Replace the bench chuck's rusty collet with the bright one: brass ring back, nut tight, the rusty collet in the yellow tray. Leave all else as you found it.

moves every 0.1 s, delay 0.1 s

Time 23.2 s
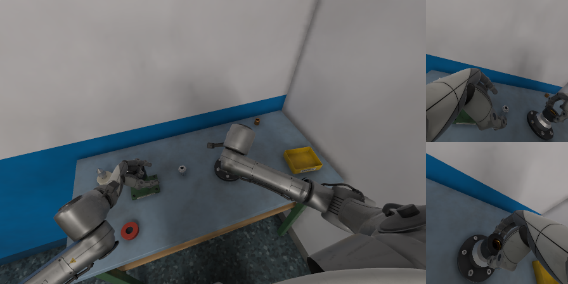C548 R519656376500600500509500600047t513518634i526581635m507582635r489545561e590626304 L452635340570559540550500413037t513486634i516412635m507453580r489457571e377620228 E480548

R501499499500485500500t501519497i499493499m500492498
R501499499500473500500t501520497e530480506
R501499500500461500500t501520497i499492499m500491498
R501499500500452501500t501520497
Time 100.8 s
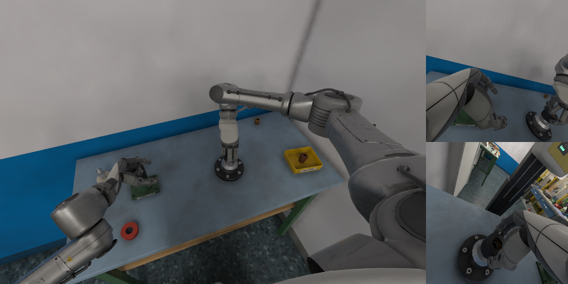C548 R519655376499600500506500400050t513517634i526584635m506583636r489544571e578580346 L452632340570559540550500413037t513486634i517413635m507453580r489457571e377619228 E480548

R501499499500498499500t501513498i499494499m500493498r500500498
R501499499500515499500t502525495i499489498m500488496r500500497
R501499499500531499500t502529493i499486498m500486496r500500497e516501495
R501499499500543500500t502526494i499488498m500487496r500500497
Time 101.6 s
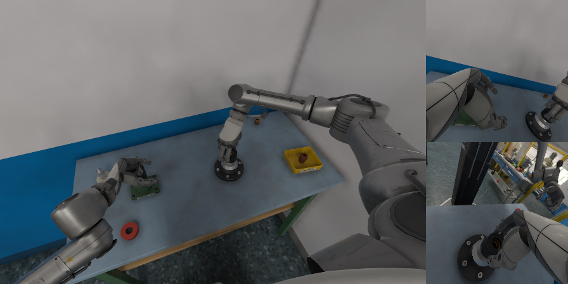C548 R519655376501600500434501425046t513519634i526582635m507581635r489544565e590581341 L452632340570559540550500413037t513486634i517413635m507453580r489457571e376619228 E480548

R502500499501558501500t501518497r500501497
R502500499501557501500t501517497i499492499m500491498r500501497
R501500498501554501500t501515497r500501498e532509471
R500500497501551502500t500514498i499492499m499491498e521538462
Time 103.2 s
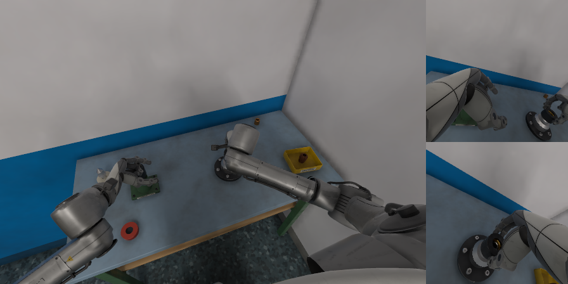C548 R519656376501600500487500599051t513517634i527584635m507583636r489546560e597621305 L452632341570559540550500413037t513486634i517413635m507453580r489457571e377619229 E480548

R501499499500451501500t499496500i500504500m500505500r500499503e545457515
R501498499500446501500r500499506
R500498499499443501500t500499500i499502500r500499506
R500498500499443502500r500499506
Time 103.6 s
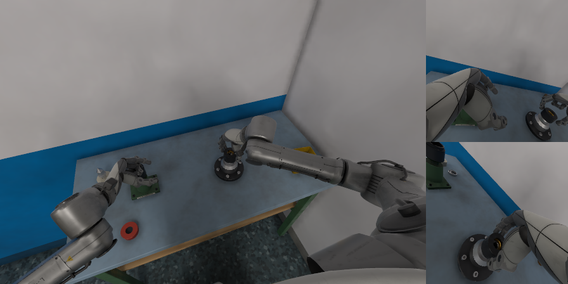C548 R519656376502600500429501571058t512513634i526587635m507588636r489545565e610607310 L451632341570559540550500413037t513486634i517413635m507453580r489457571e376619229 E480548

R501498501499445502500r500499505e502442539
R502497501499447501500m500499500r500499504
R500496499499447501500
R499496499498445501500
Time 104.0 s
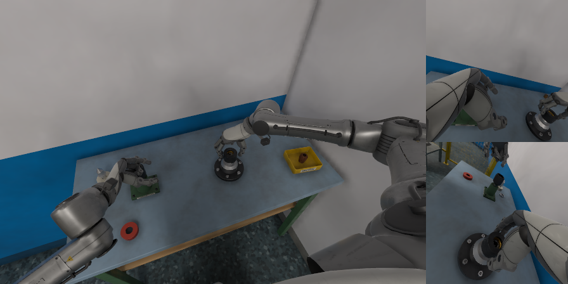C548 R520656376502600501400502499058t513514634i525588635m507588636r489544571e612585325 L451632341570559540550500413037t513486634i517413635m507453580r489457571e376619228 E480548

R498496498498443501500
R498496498498442500500
R498497499499442500500
R498498499499442499500t500501500i500499500m500499500
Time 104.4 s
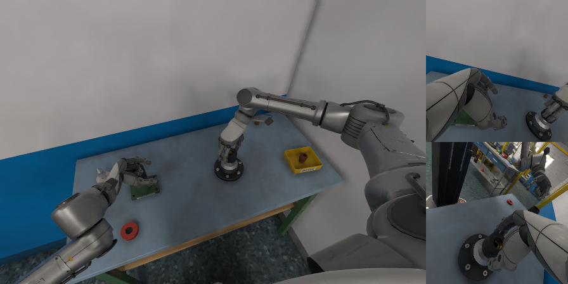C548 R520656376499600501440501420058t513514634i525588635m507587636r489544571e592583339 L452632340570559540550500413037t513486634i517413635m507453580r489457571e376619228 E480548

R498498498499445498500t501504500i500496500m500495500
R499498498499450498500t501505500i500495500m500494500
R499498498500460498500t501505500i500495500m500494500
R500498499500472499500t501504500i500495500m500500499e476492509
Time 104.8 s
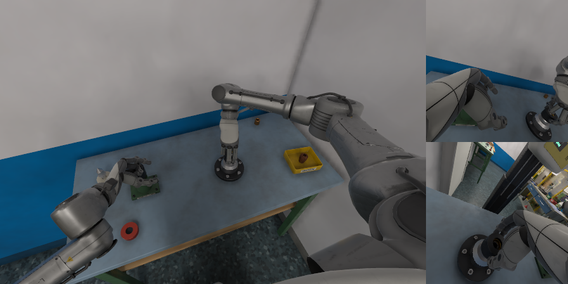C548 R520656376499600500500500400050t513517634i526584635m507583636r489544571e579582344 L452632340570559540550500413037t513486634i517413635m507453580r489457571e377619228 E480548

R500499499500484499500t500507499m500496498
Rt501519496i499492498m500491497r500500497
R500499499500498499500t502529493i499487497m500485496
Rt502527494r500500497
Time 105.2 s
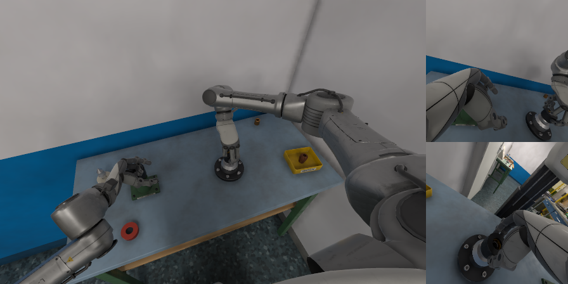C548 R519656376500600500520500402046t514520634i526582635m507582635r489544569e573580347 L452633340570559540550500413037t513486634i517413635m507453580r489457571e377619228 E480548

R500498498500500500500t502526494i499487498r500500497
R501498498500506500500t502524495m500486497r500500497
R501499499500514500500t501523495i498489498m499488497r500500497
R501499499500526500500t501521496i498491499m499489498r500501497e513499497
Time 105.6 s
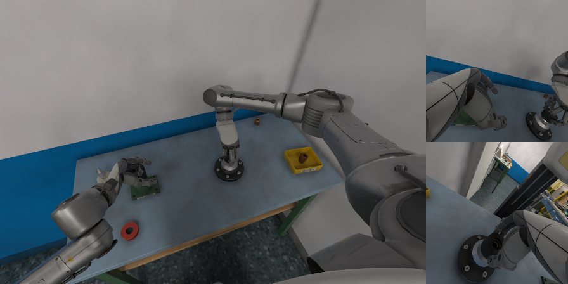C548 R519656375500600500515500401046t513519634i526581635m507581635r489544565e573580346 L452633340570559540550500413037t513486634i517413635m507453580r489457571e377619228 E480548

R501499499501537500500t501519497m500490498r500501497
R501499499500547500500t501517497i499492499m500491498r500501497
R501499499500554501500t501516497
R501499499500557501500t501516497i499493499m500492498r500501498e548501479
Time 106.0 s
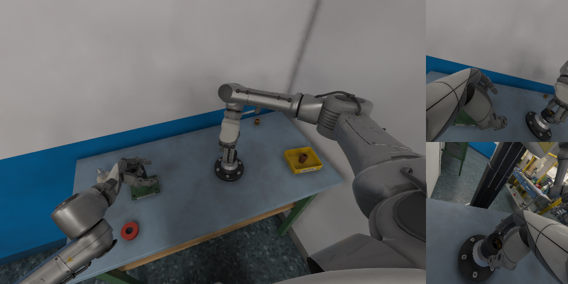C548 R519656376501600500460500409047t513519634i526582635m507582635r489545562e583581344 L452632340570559540550500413037t513486634i517413635m507453580r489457571e377619228 E480548

R501499499501558501500t501515497
R501499499501558501500t501515497r500501499
R501500499501558501500t501516497
R501500499501555501500t501517497i499492499m500491498
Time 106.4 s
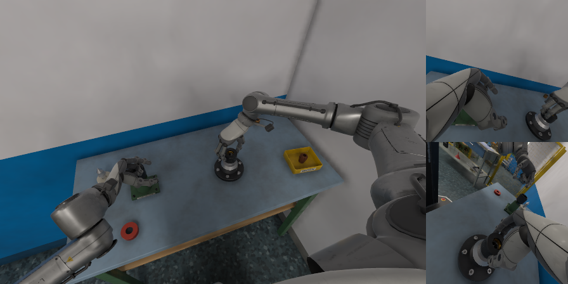C548 R519656376502600500405502468047t513519634i526582635m507582635r489546560e603580334 L452633340570559540550500413037t513486634i517413635m507453580r489457571e376619228 E480548

R500499498501552501500t501518497e527524467
R500500498501551501500t501518497e516551458
R500500498502554501500t501518497
R500499498502557500500t501517497
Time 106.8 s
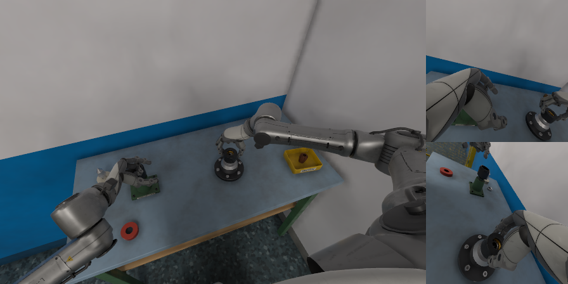C548 R519656376501600498409501542047t513519634i526582635m507582635r489546560e614589321 L451632341570559540550500413037t513486634i517413635m507453580r489457571e376619228 E480548

R499499498502558500500t501517497
R499499499502556500500t501516497
R499499499501552499500t501516497
R500499499501544499500t500509499i499496499m500495499
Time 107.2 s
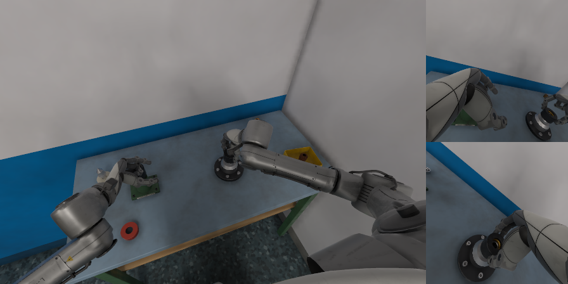C548 R519656376499600499467500595047t513519634i526582636m507582635r489546560e606614307 L451632341570559540550500413037t513486634i517413635m507453580r489457571e376619229 E480548

R500499499501532499500t500501500i500499500m500499500
R500499499501517498500t500501500i500501500m500501500
R500499499500498498500t500500499i500501500m500501500
R500499499500481499500t500500499i500502500m500501500
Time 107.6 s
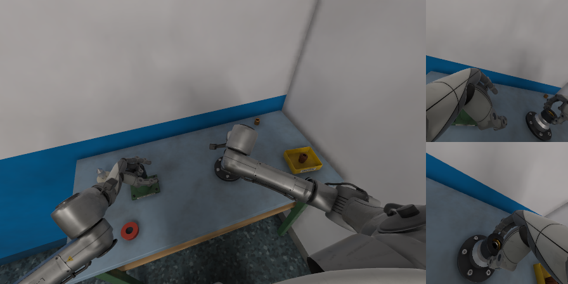C548 R520656376500600500504500600050t513517634i527583636m507583636r489546560e592625304 L452633341570559540550500413037t513486634i517413635m507453580r489457571e377619229 E480548

R500499499500466500500m500501500
R501499499500455500500t499497500i500505500m500505500
R501499499500448500500t499496501r500498505
R501498499500444501500t500498501i499503500m500503500
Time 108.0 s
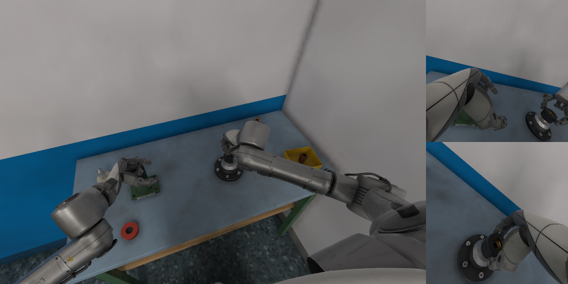C548 R519656376502600500445501584057t513514634i526587636m507587636r489546561e607611309 L451632341570559540550500413037t513486634i517413635m507453580r489457571e376619229 E480548

R500498499499442502500r500499507
R501498500499444502500r500499506
R502497501499447501500r500499505
R501497500499447501500
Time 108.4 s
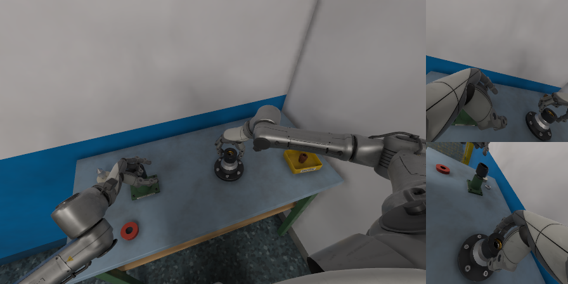C548 R519657376502600501402502518058t513514634i526588636m507588636r489543570e613586323 L451633341570559540550500413037t513486634i517413635m507453580r489457571e376619228 E480548

R500497499499445501500r500500502
R498496498498443501500
R498496498498442500500
R498497499498442500500
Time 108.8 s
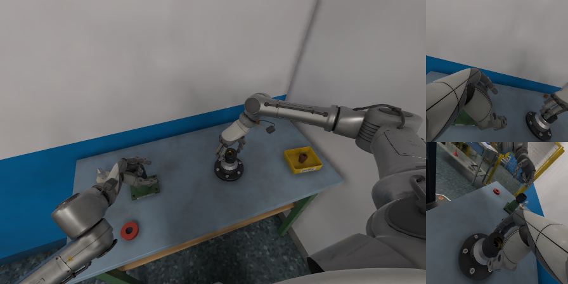C548 R520656376500600501413501451058t513514634i526588636m507588636r489543571e604582333 L451632341570559540550500413037t513486634i517413635m507453580r489457571e376619228 E480548

R498498499499442499500
R498498498499444499500t500502500i500498500m500497500
R499498498499448498500t501505500i500495500m500495500
R499498498500455498500i500495500m500495500
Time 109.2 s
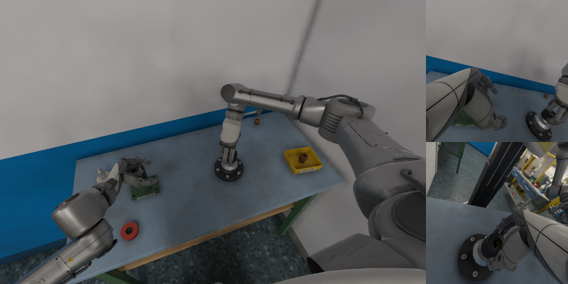C548 R520656376499600500476500403056t513515634i526587636m507586636r489543571e585582342 L452633340570559540550500413037t513486634i517413635m507453580r489457571e377619228 E480548

R499498499500465499500t501505500i500495500m500495500e471495510
R500499499500479499500t500502500i500499500m500499500e481489509
R501499499500498499500t501514498i499494499m499494498r500500498e493488506
R501499499500516499500t502525495i499488498m499489497r500500497e504494501
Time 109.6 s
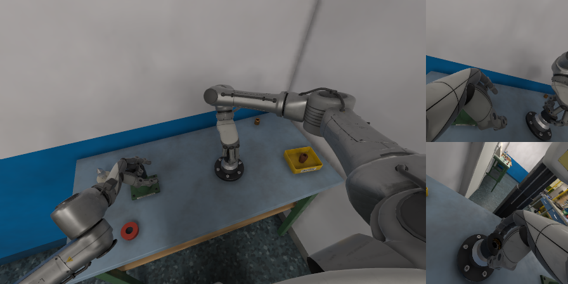C548 R519656376499600500517500401049t513518634i526583636m507583636r489543571e574580347 L452632340570559540550500413037t513486634i517413635m507453580r489457571e377619228 E480548

R501499499500532499500t502528493i499486497m499486496r500500497
R501499498500543500500t502525494i499487498m500488496r500500497
R501499498500551501500t502525494m500487496r500500497
R502499498500556501500t501523495m500488497r500500497
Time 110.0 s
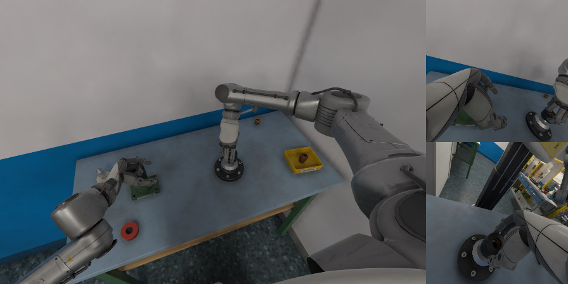C548 R519656376501600500469501405046t513519634i526582635m507582635r489544567e581579345 L452632340570559540550500413037t513486634i517413635m507453580r489457571e377619228 E480548

R502499499500558501500t501522496i499489499m500489498r500500497
R501499499500558501500t501520496i499490498m500490498r500501497
R502500499501558501500t501518497i499491499m500491498r500501497
R502500499501557501500t500516497r500501497
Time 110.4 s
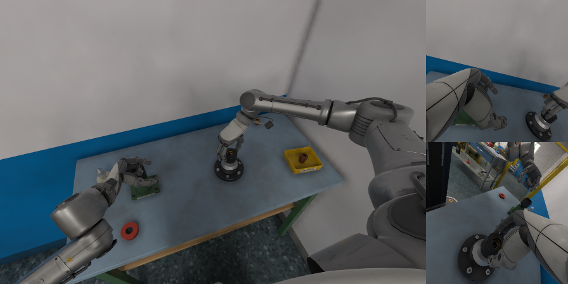C548 R519656376502600500409501458047t513519634i526582635m507582635r489544563e600580336 L452632340570559540550500413037t513486634i517413635m507453580r489457571e376619228 E480548

R501500498501554501500t500515498i499492499m500492498r500501498e532513470
R499500497501551502500t500514498e522543460
R499499497501553502500t500514498r499502499e509565453
R500499498501556501500t500515498i499493499
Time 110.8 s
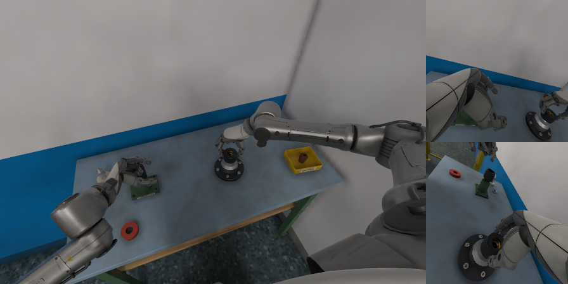C548 R519656376501600499406501533047t513519634i526582635m507582635r489545561e613586323 L451632341570559540550500413037t513486634i517413635m507453580r489457571e376619228 E480548

R500499498502558500500t500515498e478568460
R499499498502558500500t500515497
R499499498502555500500t500515497
R499499498501549499500t500512498i499494499m500494499
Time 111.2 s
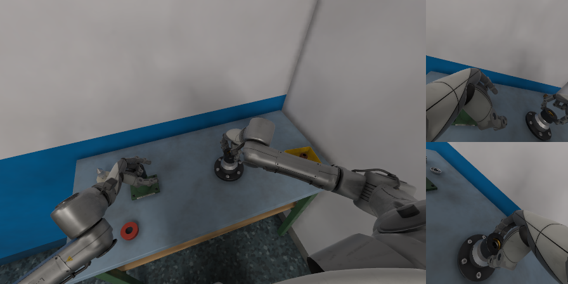C548 R519656376499600499459501591047t513519634i526582636m507582635r488547560e607613307 L451632341570559540550500413037t513486634i517413635m507453580r489457571e376619229 E480548

R499499498501538499500t500505500i500498500m500498500
R499499499501526499500t500500501i500501500m500501500
R500499499501507499500t500499500e491503502
R500499499500490499500i500501500m500501500
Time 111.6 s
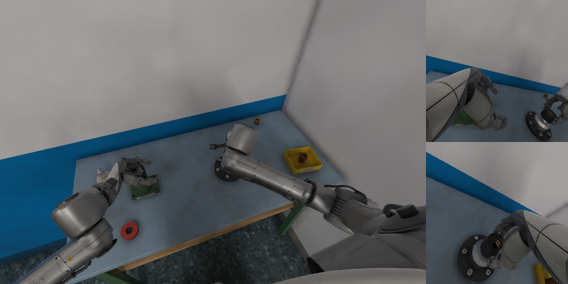C548 R519656376500600500504500600051t513517635i526583636m507583636r488547560e591626303 L452632341570559540550500413037t513486634i517413635m507453580r489457571e377619229 E480548

R501499499500473500500t500500499i500501500m500501500
R501499499500461500500t500498500i500503500m500503500
R501499499500451500500t499496500i500505500m500504500r500499503e545457516
R501499499500445501500t500497500r500499505
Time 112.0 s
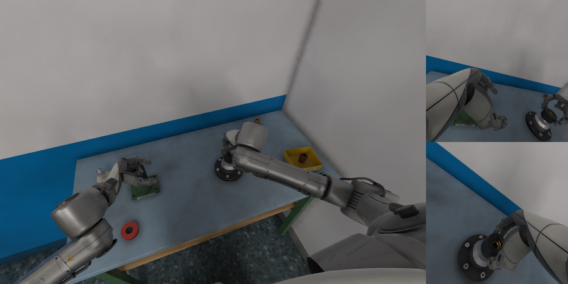C548 R519656376501600500463501593054t513515634i526585636m507586636r488547560e600619305 L452632341570559540550500413037t513486634i517413635m507453580r489457571e376619229 E480548

R501498499499443501500t500499500i500502500r500499506
R501498499499443502500r501499506
R501497501499445502500r501499505e503442540
R502497501499448501500r500498504
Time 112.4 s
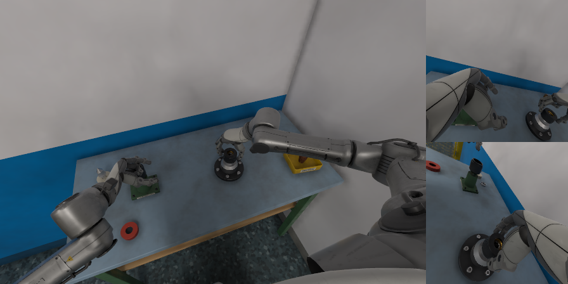C548 R519657376502600501407502536058t512513634i526588636m507588636r489545568e613595317 L451632341570559540550500413037t513486634i517413635m507453580r489457571e376619229 E480548

R500497500499447501500
R499496499498444501500r500499501
R498496498498442501500
R498496498498442500500
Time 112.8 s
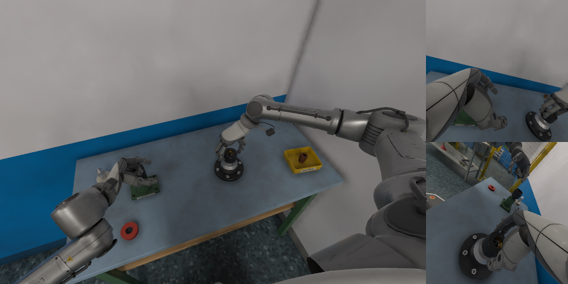C548 R520656376501600501408501460058t512513634i526588636m507588636r489543571e606583331 L451632341570559540550500413037t513486634i517413635m507453580r489457571e376619229 E480548

R498498498499443499500
R498498499499443499500t500501500i500499500m500499500
R498498498499445499500t501504500i500496500m500495500
R498497498499450498500t501505500i500495500
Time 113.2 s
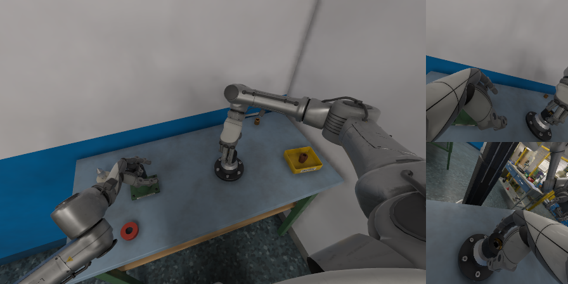C548 R520656376499600501476500403056t513515634i526587636m507586636r489543571e582583343 L452632340570559540550500413037t513486634i517413635m507453580r489457571e377619228 E480548

R499498499500460498500i500495500m500494500e465494512
R500499499500471498500t500501500i499498500m500499500e475487511
R500499499500484499500t501512498i499494499m499494498r500500499
Rt502523495i499489498m499489496r500500497
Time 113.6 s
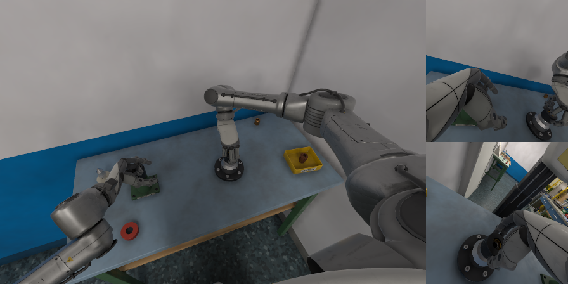C548 R520656376500600500518500402050t513517634i526583636m507583636r489543571e574580347 L452632340570559540550500413037t513486634i517413635m507453580r489457571e377619228 E480548

Rt502529493i499485497m499486496r500500497
Rt502526494i499487497m500487496r500500497
Rt501525495i498486498m500486497r500500497
R501498498500505500500t501523495i498487498m500487497r500500497
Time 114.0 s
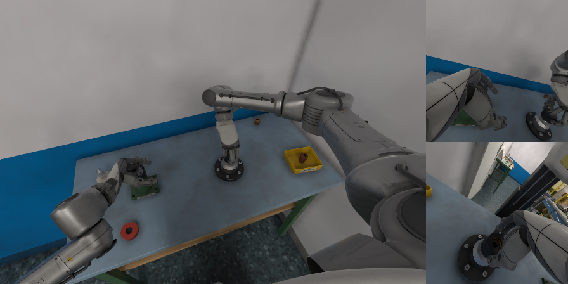C548 R519656376500600500520500402046t514520634i526582635m506582635r489543567e573579347 L452632340570559540550500413037t513486634i517413635m507453580r489457571e376619228 E480548

R501498499500513500500t501521495i499488498m500488497r500501497e503498500
R501499499500526500500t501519496i499490498m500490497r500501497
R501499499500538500500t500517497i499491499m500492498r500501497
R501499499500547500500t500516498r500501497
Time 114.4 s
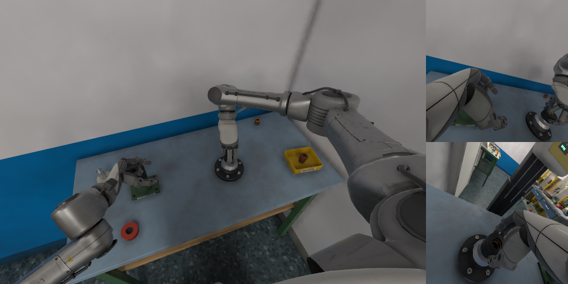C548 R520656376501600500494500400046t513519634i526582635m506581635r489544563e576579346 L452633340570559540550500413037t513486634i517413635m507453580r489457571e377619228 E480548

R501499499500554501500t500516497i499492499e542501485
R501499499501557501500t500515497r500501499
R501499499501558501500t500515497m500493498r500502499
R501499499500558501500t500515498
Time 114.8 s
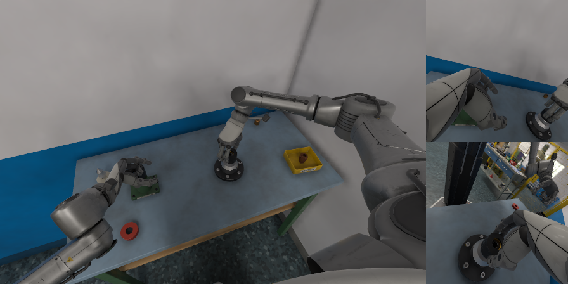C548 R519656376502600500426501433047t513519634i526582636m506581635r489546561e593579340 L452632340570559540550500413037t513486634i517413635m507453580r489457571e376619228 E480548

R502500499501558501500t500516497m500492498
R502500499501555501500t500517497
R500499498501552502500t499516497e528521469
R499499498501551502500t499516497i498490498m500491498e517549460
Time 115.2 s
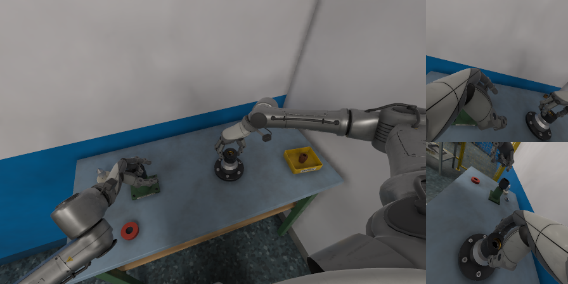C548 R520656376502600499400502506047t513519634i526582636m507582635r489547560e610578330 L452632341570559540550500413037t513486634i517413635m507453580r489457571e376619229 E480548

R499499498502552501500t499516497
R500499498502555500500t499517497i499491499
R499499498502557500500t499518497
R499499499502556500500t499518497
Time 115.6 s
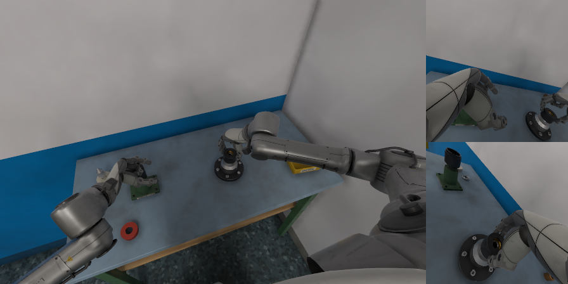C548 R519656376500600499432501574047t513519634i526582635m507582635r489547560e613599314 L451632341570559540550500413037t513486634i517413635m507453580r489457571e376619228 E480548

R499499499502553500500t499517497
R499499499501545499500t500511498i499495499m500495499
R499498499501533499500t500502500i500499500m500499500
R500499499501518499500t500499500i500501500m500501500
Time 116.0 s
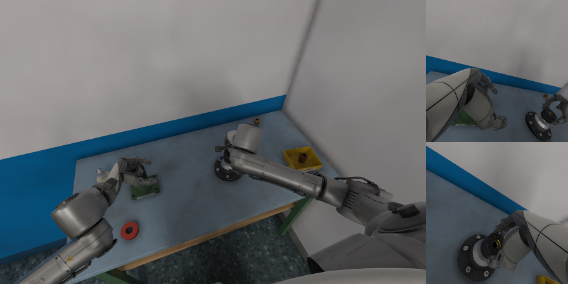C548 R519656376499600499495501600047t513518634i527582636m507582635r489547560e598620306 L452632341570559540550500413037t513486634i517413635m507453580r489457571e376619229 E480548

R500499498501500499500i500501500
R500499498500483499500i500501500m500501500
R500499499500468500500t500499500i500501500m500501500
R500499499500456500500t499496500i500504500m500504500
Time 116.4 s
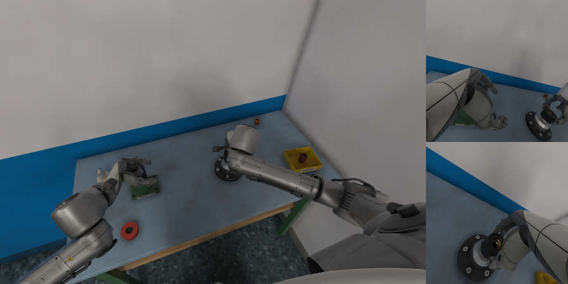C548 R519656376501600500488500599051t513517634i527583636m507584636r489547560e596621306 L452632341570559540550500413037t513486634i517413635m507453580r489457571e377619229 E480548

R501499499500448500500i499505500m500505500r500498504
R501498499499444501500t500498500i499503500m500503500r500497507
R500498499499443501500r500497507
R501498500499444502500r500499506
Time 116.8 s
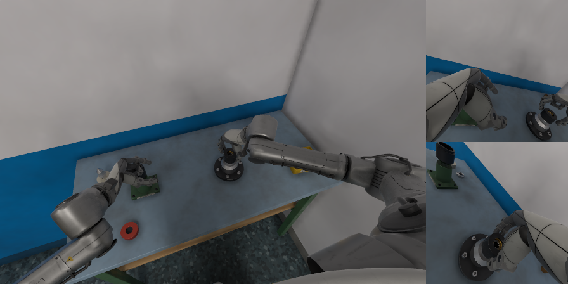C548 R519657376502600500423502564058t512513634i526588636m507588636r489544565e611604312 L451632341570559540550500413037t513486634i517413635m507453580r489457571e376619229 E480548

R502498501499447502500t500501500r500500504
R502496501499449501500r500500503
R500496500499448501500
R498496498498445501500
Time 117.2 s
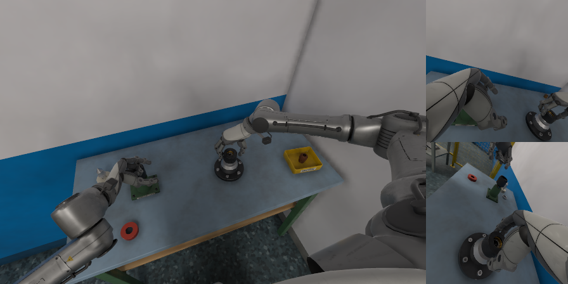C548 R520657376501600501401502484058t513514634i526588636m507588636r489544571e609580330 L451632341570559540550500413037t513486634i517413635m507453580r489457571e376619228 E480548

R497497498498442501500
R497497498498442500500
R498498499499442499500
R499498498499443499500t500502500i500498500m500498500
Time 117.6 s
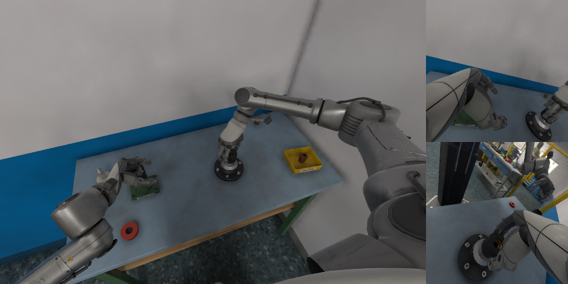C548 R519656376499600501437500423058t513514634i526588636m507588636r489544571e595581338 L452632340570559540550500413037t513486634i517413635m507453580r489457571e376619228 E480548

R499498498499447498500t501505500i500495500m500495500
R499498498500453498500i500495500m500495500e458495515
R499498499500463498500t501504500i500495500m500495500
R500498499500475499500t500505499m500498499
